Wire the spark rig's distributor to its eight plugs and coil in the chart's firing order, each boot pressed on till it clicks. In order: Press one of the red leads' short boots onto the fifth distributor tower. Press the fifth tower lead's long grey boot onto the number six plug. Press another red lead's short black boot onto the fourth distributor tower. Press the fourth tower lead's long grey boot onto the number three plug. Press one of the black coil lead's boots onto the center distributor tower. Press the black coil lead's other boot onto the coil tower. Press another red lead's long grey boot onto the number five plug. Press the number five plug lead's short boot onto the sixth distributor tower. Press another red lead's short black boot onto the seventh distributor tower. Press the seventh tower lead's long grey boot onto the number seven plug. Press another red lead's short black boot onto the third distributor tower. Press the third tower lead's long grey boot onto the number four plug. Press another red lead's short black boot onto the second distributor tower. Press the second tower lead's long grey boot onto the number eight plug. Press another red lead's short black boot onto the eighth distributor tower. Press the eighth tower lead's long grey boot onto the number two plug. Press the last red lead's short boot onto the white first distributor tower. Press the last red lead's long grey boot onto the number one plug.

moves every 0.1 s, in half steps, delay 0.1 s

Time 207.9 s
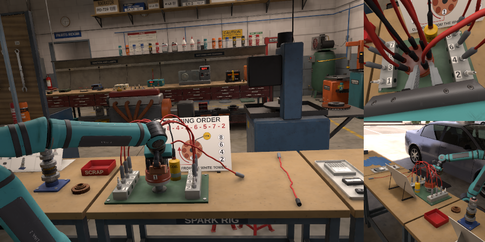C513 R469614537501576565600500499025

R513448454494490500500
R530450456492480500500
R547458463488470500513
R559468473486462499500
R566476480484458498500
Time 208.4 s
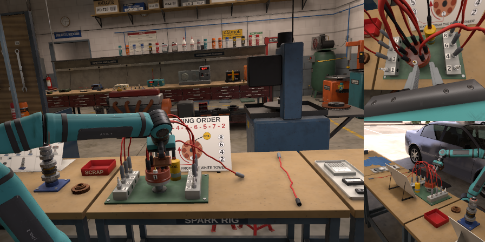C513 R474603527494579562600500510037

R569480487484458497500
R570482491482458496500
R570482496483458493500
R571482499486458493500
R571480503486458492500
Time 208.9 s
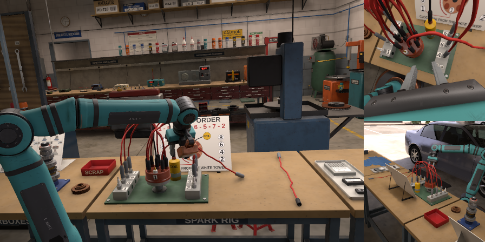C513 R489598525479586546591500541038

R573482507486458492500
R571484514486458492500
R570486519488458489500
R568486525489458488500
R566488529488460486500
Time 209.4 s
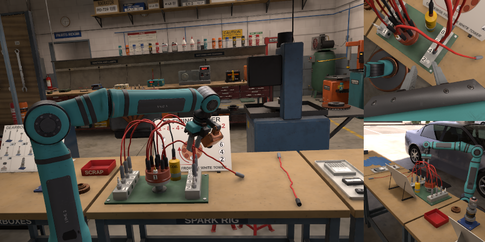C513 R506595527472592528573501569038

R565492532489460485500
R562494535490460485500
R559498539492458486500
R560502540493458485500
R559506543494458485500
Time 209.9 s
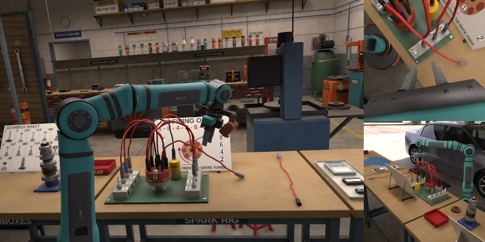C513 R522593535476596512547501589038

R561508543495460483500
R559512545496460482500
R557516544497460482500
R557520545498458482500
R554522546499458482500
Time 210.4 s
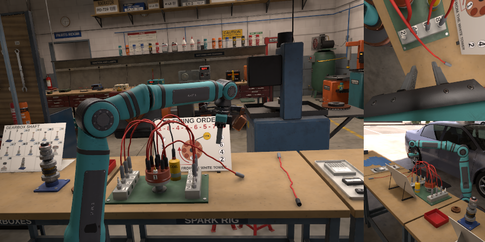C513 R536596545486599501516501599038

R554522545500460482500
R551522543502460482500
R548520542505460482500
R546518541506458483500
R544520540505460483500
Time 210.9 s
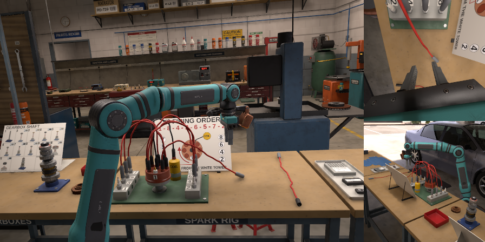C513 R548602555500600499483501599038

R542524539506460483500
R535530534507464483500
R530536529508468486500
R519540522507478490500
R511542513504486493500
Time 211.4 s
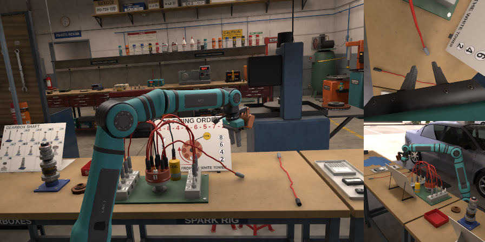C513 R558608564511599505454500589038

R503530506
R500516500501498498500
R498502499
hold
hold
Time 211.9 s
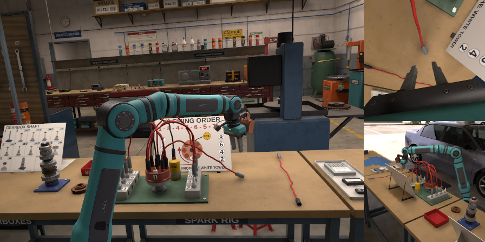C513 R560615566513599508449500586038

R499520502499500502500
R498544503499498502500
R499574506498498503500
R498590503
R498598503499498502500
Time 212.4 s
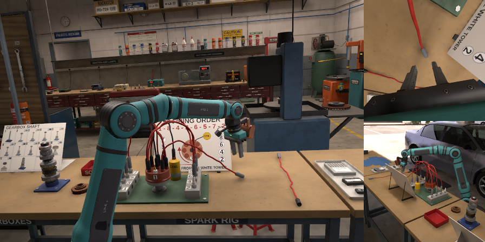C513 R560624567512599507448500585038

R497594501
R497578501
R498560499
R498546499
R498534499
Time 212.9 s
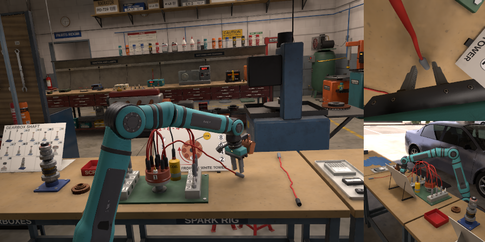C513 R560643567511599507447500585038

R497520498
hold
hold
R498496499500500500462
hold
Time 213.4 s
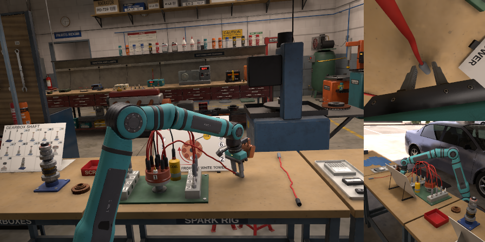C513 R560647567511599507447500585036

hold
hold
hold
hold
R496476500500502500500
R493454496499504502500
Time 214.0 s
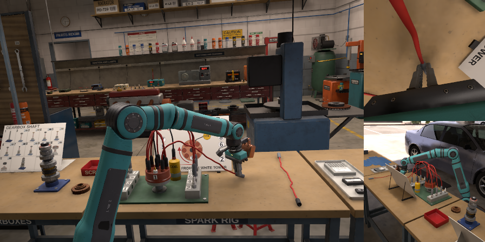C513 R560647567511599507447500585011

R482428487496510507500
R471418478493518512500
R458418469492528518500
R449422463490534522500
R445428458490536526500
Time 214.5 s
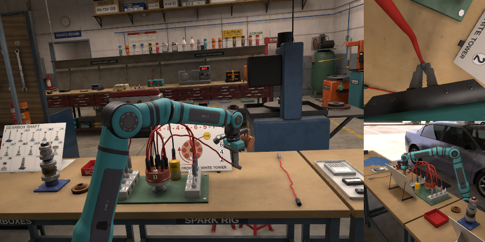C513 R555632563504600502459500591011

R442428457491536527500
R440426454492536529500
R437420453494536527500
R437416453496536528500
R437414453497538528500
